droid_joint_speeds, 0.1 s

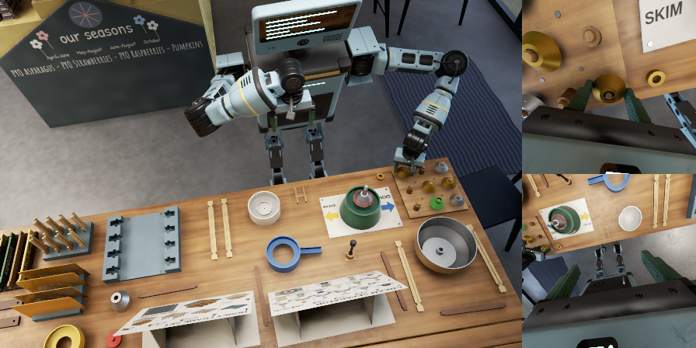R joints 130 22 -68 100 -61 115 -91, 357 -78 495, 0 0 -100, 0 -100 0, 110. L joints 102 79 -120 120 70 -61 18, 327 400 35, 0 0 -100, -49 -87 0, 57. Torso joints 476. Base. Camera 1189 -226 1469, -56 2 -83, 15 98 -8

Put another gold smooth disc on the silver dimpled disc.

[0.03, 0.00, 0.01, -0.01, 0.01, 0.01, 0.00, 0.00, 0.66, 0.01, -0.15, 0.26, 0.30, -0.40, 0.08, 0.51, -0.006, 0.000, 0.000, 0.00]
